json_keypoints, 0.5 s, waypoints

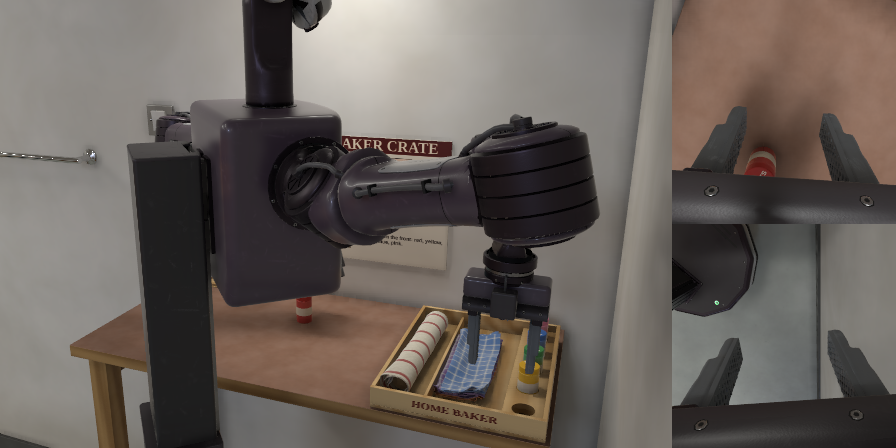R 302 -268 241, -1 0 -100, 75 -66 -1, 66. L 312 392 148, 24 -9 -97, -37 -93 0, 56. Base. Camera -194 -948 672, 33 90 -28, 94 -35 0
{"right": {"points": [302.8, -268.0, 360.9, 269.5, -239.9, 241.3, 333.9, -296.1, 240.6]}, "left": {"points": [282.4, 403.6, 263.5, 297.4, 356.9, 147.6, 325.6, 427.6, 147.7]}, "base": [0.0, 0.0, 0.000]}

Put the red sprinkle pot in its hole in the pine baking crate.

{"right": {"points": [302.7, -268.2, 361.0, 269.3, -240.0, 241.3, 333.8, -296.3, 240.7]}, "left": {"points": [197.3, 460.7, 236.0, 211.4, 413.5, 120.2, 240.9, 483.6, 120.2]}, "base": [-0.1, 0.0, 0.000]}
